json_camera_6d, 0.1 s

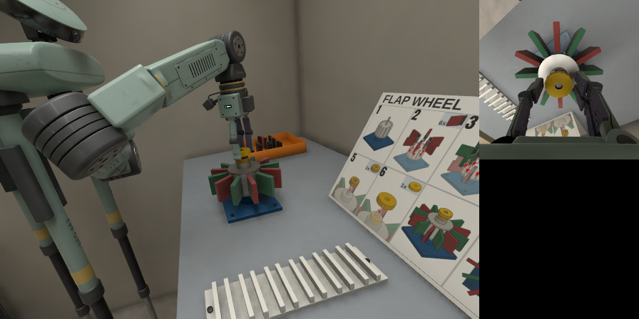R 4 -28 609, 14 93 34, 34 -37 86, 55. Base. Camera 349, -14 -93 -34
{"arm": {"position": [0.004, -0.028, 0.609], "rotation": [-0.929, 0.006, 0.371, 0.343, -0.367, 0.865], "gripper": 0.055}, "base": [0.000, 0.000, 0.000]}

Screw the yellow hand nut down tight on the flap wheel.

{"arm": {"position": [0.004, -0.028, 0.609], "rotation": [-0.977, 0.186, -0.103, -0.158, -0.310, 0.937], "gripper": 0.055}, "base": [0.000, 0.000, 0.000]}
